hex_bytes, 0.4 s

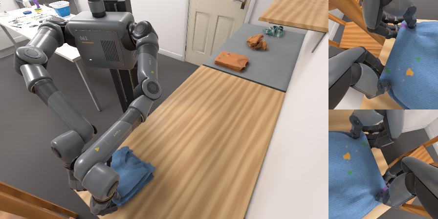R -303 657 240, 4 92 39, -8 39 -92, 8, tips 16 32 124, 24 58 125, 6 55 127, -13 49 121. L -202 656 160, 36 92 12, 88 -38 29, 6, tips 19 -35 123, 25 -60 125, 6 -54 126, -13 -49 121. Camera 733, -2 73 68, 100 3 0

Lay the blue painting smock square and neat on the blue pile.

7F48057CC8008007FFFF88008008008008008008008008008008008007F37F97D18008007FFFF2800800800800800800800800800800800800
